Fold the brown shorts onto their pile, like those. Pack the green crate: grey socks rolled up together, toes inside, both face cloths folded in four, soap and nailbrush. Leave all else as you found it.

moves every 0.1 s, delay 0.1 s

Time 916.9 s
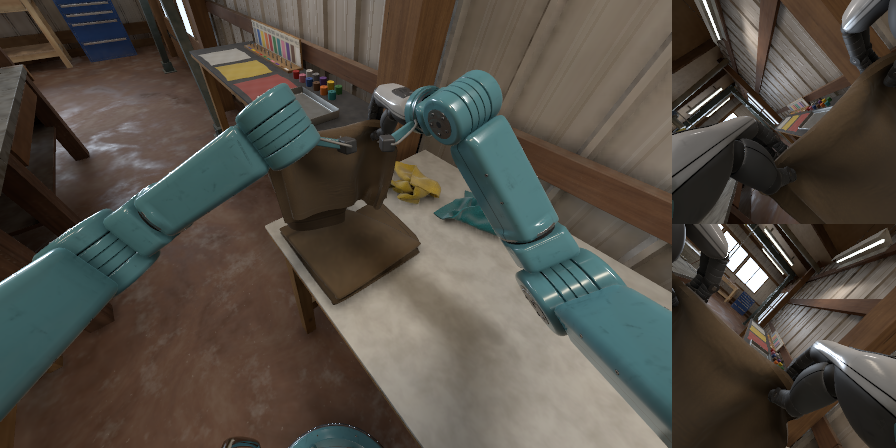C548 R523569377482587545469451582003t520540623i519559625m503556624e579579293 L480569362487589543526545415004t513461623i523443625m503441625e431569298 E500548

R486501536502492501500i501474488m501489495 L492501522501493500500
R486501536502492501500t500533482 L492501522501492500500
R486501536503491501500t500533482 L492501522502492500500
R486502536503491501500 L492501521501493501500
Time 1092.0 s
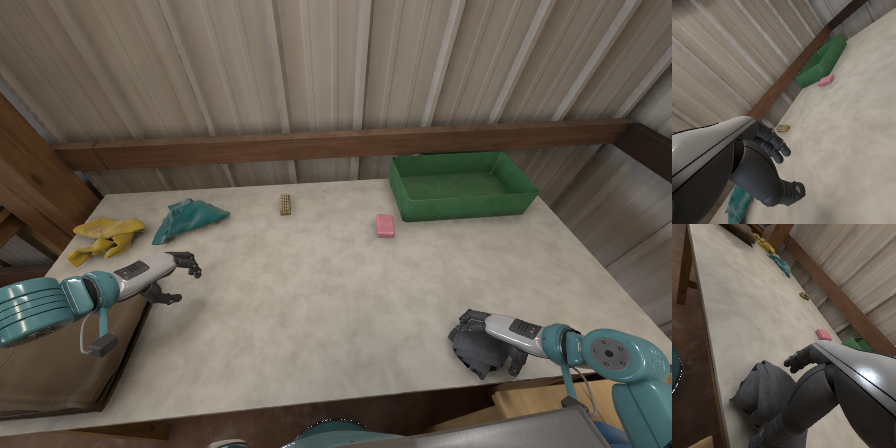C548 R584650293500600500437500577096t515488623i522606624m504606626e595601206 L425624317512597523455526414041t515481625i521426625m504426625e370552233 E492548

R500514500e493504501
R500512500e493504500
R499508500
R500505500
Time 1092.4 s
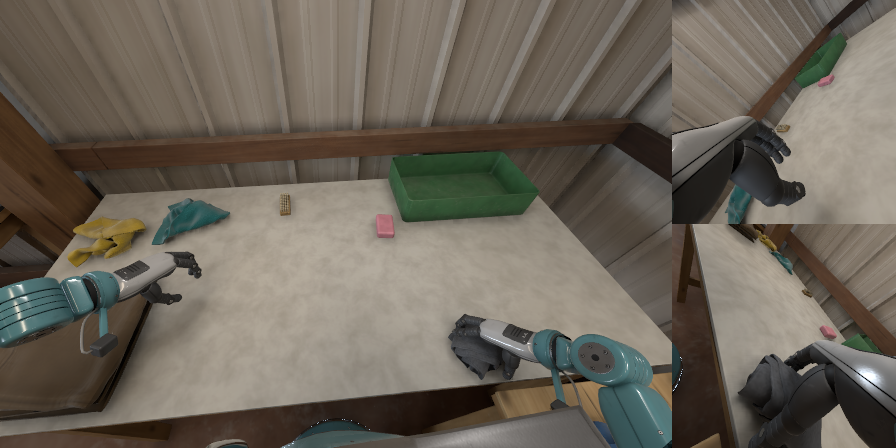C548 R584655293500600500437500577096t515488623i522606624m504606626e593602206 L425624317512597523455526414041t515481625i521426625m504426625e370552233 E492548

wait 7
Rm501501499
hold
hold
hold
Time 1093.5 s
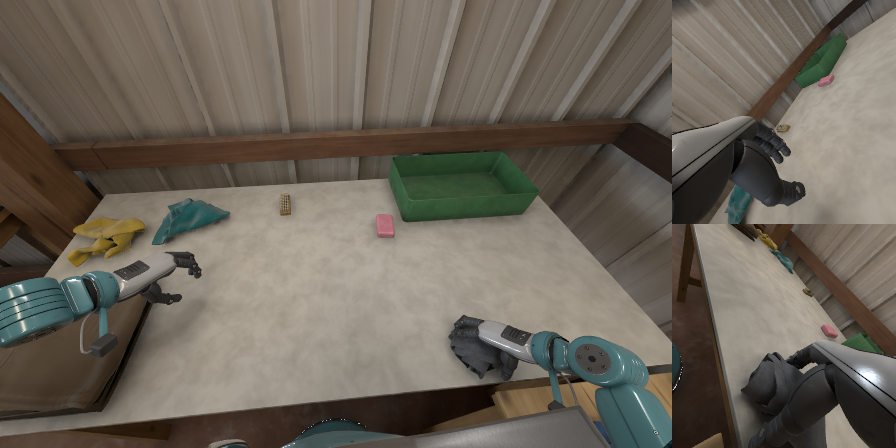C548 R584656293500600500437500577096t515488623i522606624m504607625e593602206 L425624317512597523455526414041t515481625i521426625m504426625e370552233 E492548

hold
Rm499499501
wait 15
Rm500499500
hold
hold
hold
Rm501500500
hold
hold
hold
hold
hold
Rm499500500
hold
hold
Rt500505502i500497501m500497500
R500500500t500508501i500495501m500495500
R500499500t500507501m500495500
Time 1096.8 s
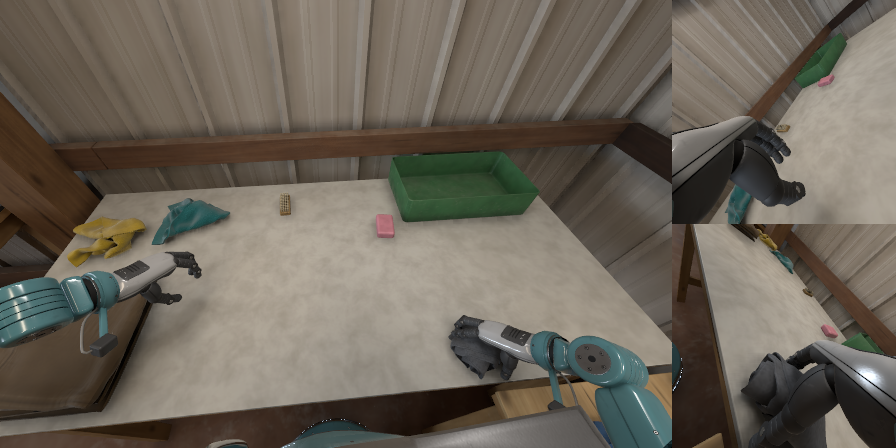C548 R584656293500600500437500577096t515492624i521603625m504604625e593602206 L425624317512597523455526414041t515481625i521426625m504426625e370552233 E492548

Ri500495500m500495500
Rt500503500i500498500m500499500
Rt500508501i500495501m500497500
Rt500513501i500492501m500495500
Rt500514501i499490501m500494500
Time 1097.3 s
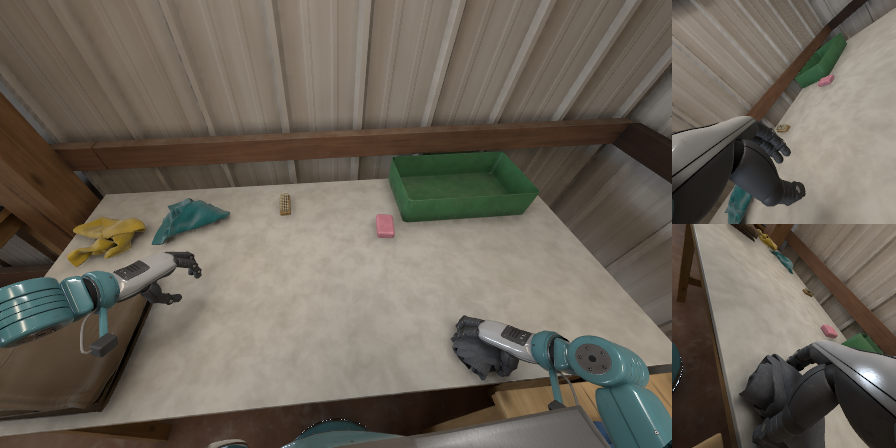C548 R584656293500600500437500577085t515499625i521598625m504600625e593602206 L425624317512597523455526414041t515481625i521426625m504426625e370552233 E492548

Rt500511500i500492500m500495500
Rt500509499i500493500m500494500
Rt500507499i500493500m500494500
Rt500508499i500492499m500492500
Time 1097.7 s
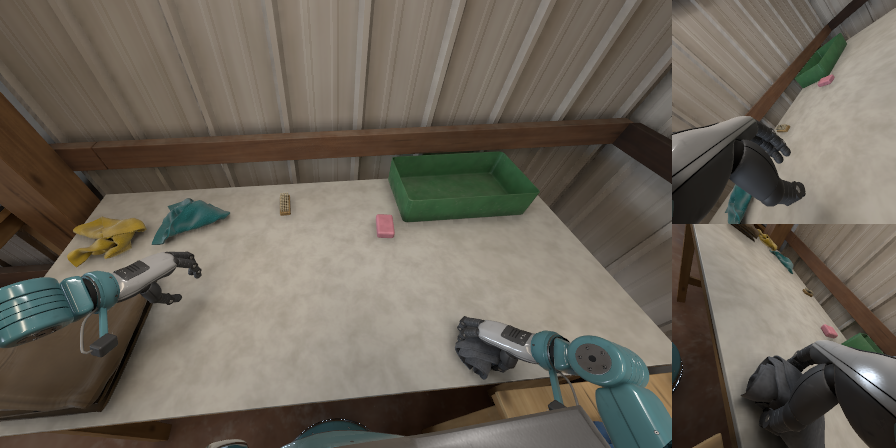C548 R584656293500600500437500577060t515515625i521586626m504592625e593602206 L425624317512597523455526414041t515481625i521426625m504426625e370552233 E492548

Ri500493499m500493500
Ri500495499m500493500
Ri500496500m500494500
hold
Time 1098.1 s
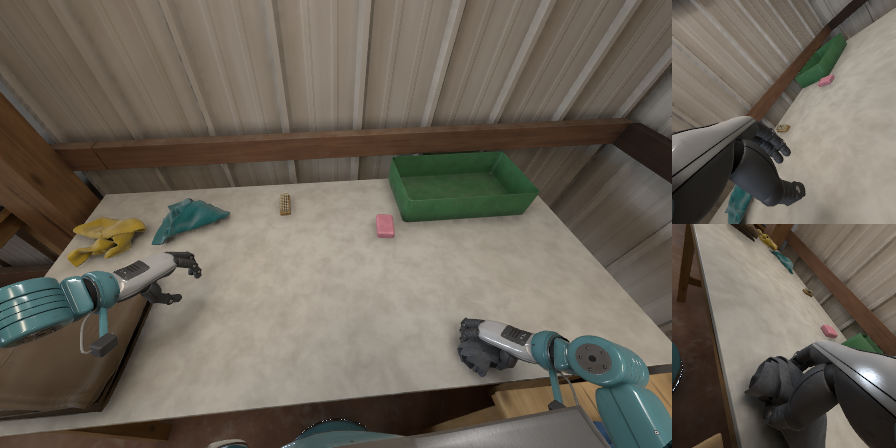C548 R584656293500600500437500577046t515520624i521578625m504583625e593602206 L425624317512597523455526414041t515481625i521426625m504426625e370552233 E492548

Rt500499500i500499500
Rt500495500i500502500m500499500
Rt500493500i500504500
Rt500494500m500501500
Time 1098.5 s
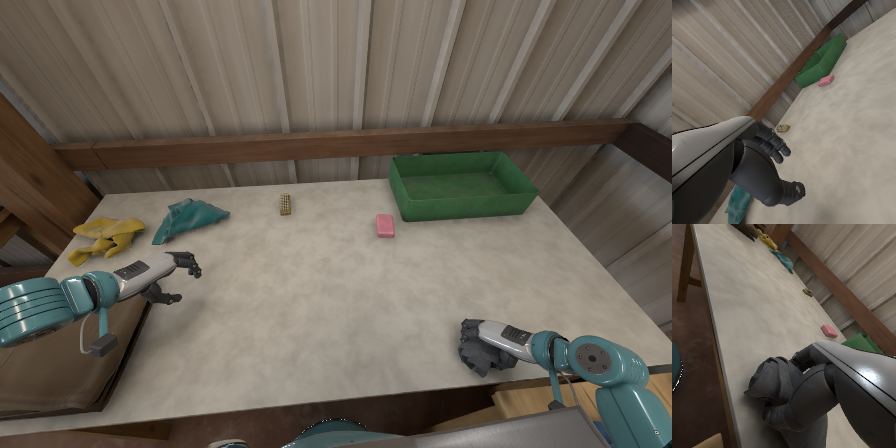C548 R584656293500600500437500577049t515516624i521579625m504581625e593602206 L425624317512597523455526414041t515481625i521426625m504426625e370552233 E492548

Rm500501500
Rt500501500i500498500m500497500
Rt500506500i500497500m500498500
Rt500511499i500494499m500497499
Rt501515498i500492499m500496499
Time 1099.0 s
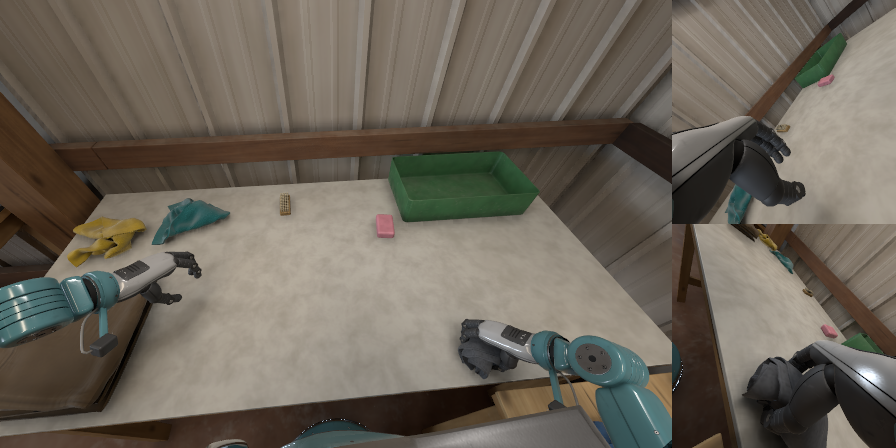C548 R584656293500600500437500577047t515517624i521578625m504580625e593602206 L425624317512597523455526414041t515481625i521426625m504426625e370552233 E492548

Ri500492499m500495499
Rt500509499i500493500m500495500
Rt500506499i500495499m500495500
Rt500506499i500495499m500495500
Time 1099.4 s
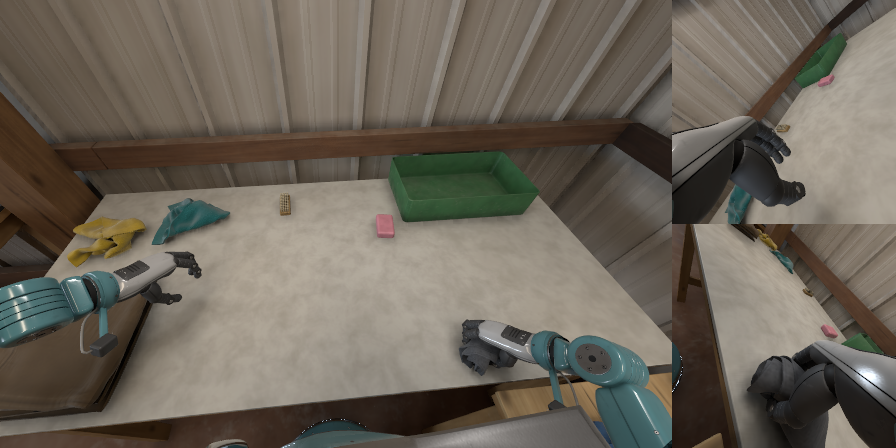C548 R584656293500600500437500577028t516529623i521570625m504575624e593602206 L425624317512597523455526414041t515481625i521426625m504426625e370552233 E492548

Rt500506499i500495499m500495500
Rt500506499i500495500
Rt500506499i500495500m500497500
Rt500507498i500495499m500496499
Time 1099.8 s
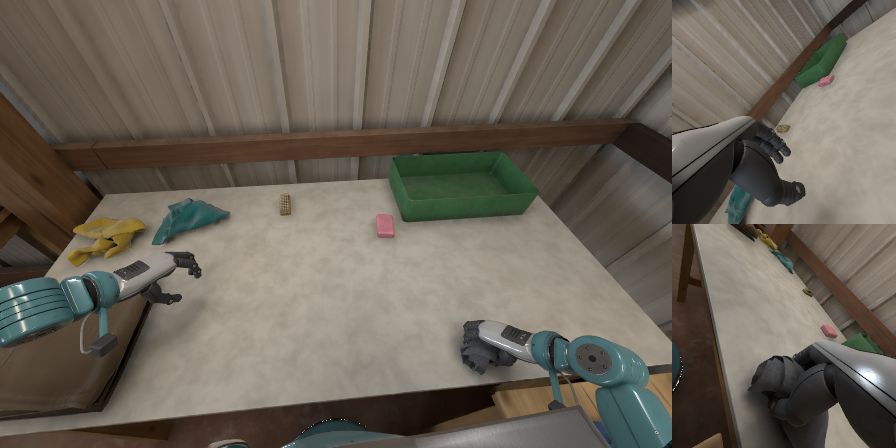C548 R584656293500600500437500577021t516532623i521566625m504569624e593602206 L425624317512597523455526414041t515481625i521426625m504426625e370552233 E492548

Ri500494499
Rt500507499
hold
Rt501507499i500494499m500497500
Rt501508498
Ri499493499m500496500
Rt500509497i499493498
Rm500496499
Ri500493498
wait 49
R500497500
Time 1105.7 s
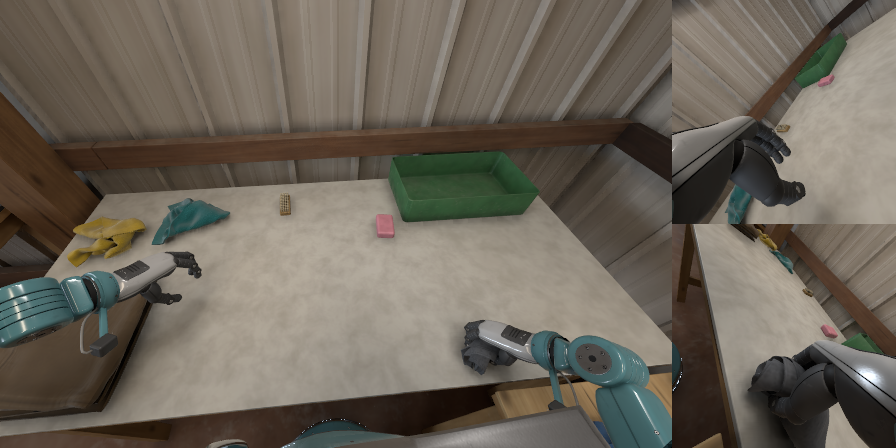C548 R584656293500600500437500577017t515533623i521564625m504566624e593602206 L425624317512597523455526414041t515481625i521426625m504426625e370552233 E492548

R500492500500501500500 L500500501
R500484501 L500499503
R500478502500502500500 L500498504
R501472504500502500500 L500498505
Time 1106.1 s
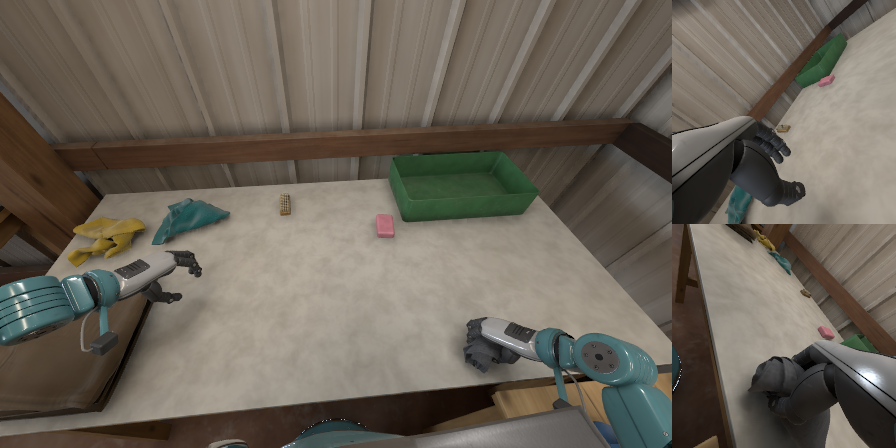C548 R584650293500600500438500579017t515533623i521564625m504565624e594602206 L425624318512597523455526414041t515481625i521426625m504426625e370552234 E492548

R501469506500503500500 L500498506
R502470513500504500500 L501497508501499500500
R503474520501506500500 L501496510501498499500
R504478525501507501500t501509498e504509524 L501496511501498499500
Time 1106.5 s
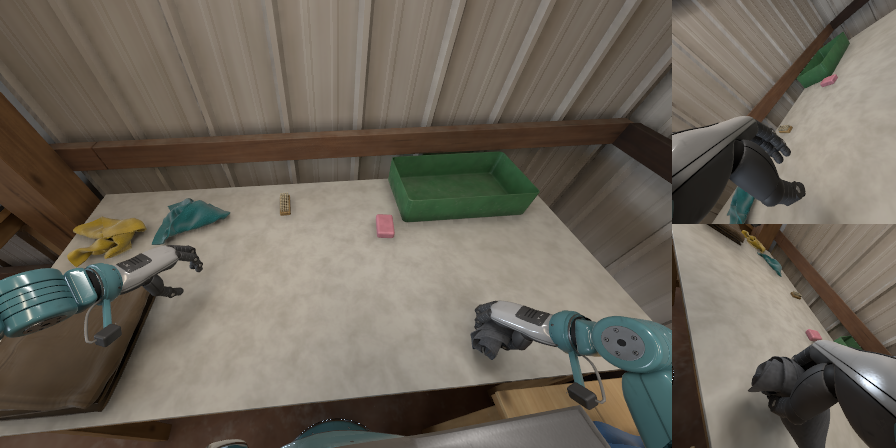C548 R584638298500600501443499582017t515533623i521564625m504565624e598602210 L425623321512596524456527414041t515481625i521426625m504426625e370553236 E492548

R504480527501508501500 L500495512502498499500
R504482528501508500500 L500495512502498499500
R503482528501507500500t501510497 L500495512502498499500
R503482529502508501500 L500495513502498500500
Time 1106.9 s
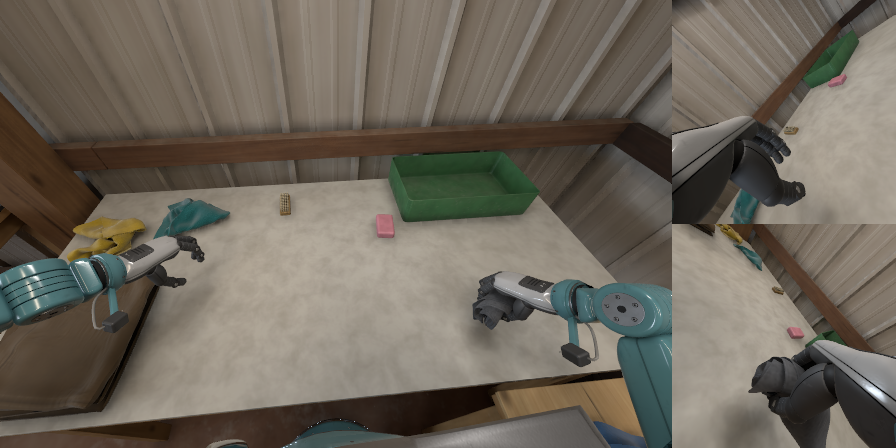C548 R586630310499600502452498588017t515533623i521564625m504565624e600605222 L425621326513596527459529414041t515481625i521426625m504426625e371553238 E492548

R504483529502508501500 L500496513502498500500
R504483528502508500500 L501496512502498499500
R504483529502508500500 L501495512502498499500
R504483529502508501500 L500495512501498499500
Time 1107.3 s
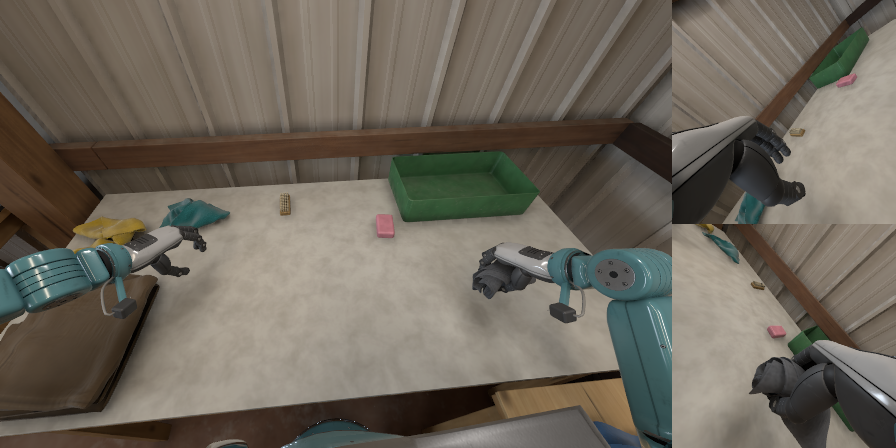C548 R587622322499600505463495593017t514533623i521564625m504566624e602606234 L425619332513595530462532413041t515481625i521426625m504426625e372555241 E492548

R504485530501508501500e499501532 L500496512501498499500
R504487531501508500500 L501496513502498499500
R504489531501509500500 L500495513502497499500
R505491531501509500500 L500495512502497499500
